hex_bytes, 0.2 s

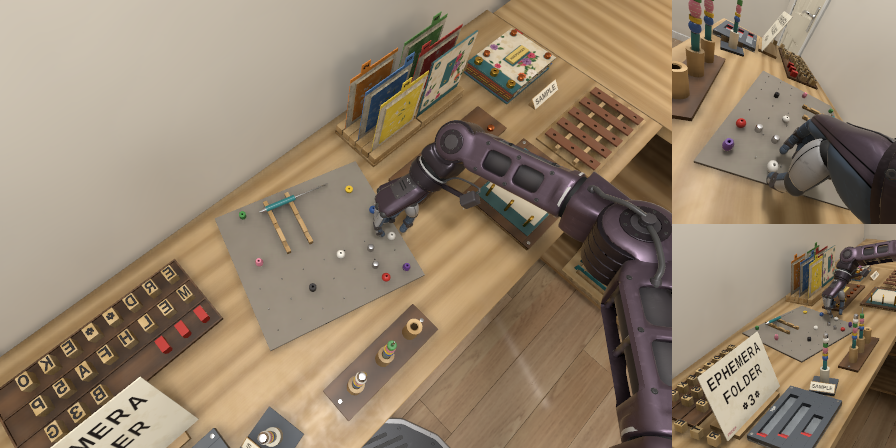R 122 703 327, 4 98 -20, -97 0 -22, 16, tips 12 19 104, 13 60 105, 5 37 62, -9 34 55, -18 33 50. Camera 737, 3 90 43, 100 -3 0

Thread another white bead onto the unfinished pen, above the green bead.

7F680388A7FB80280ECD1800800800800800800800800800800800800800800800
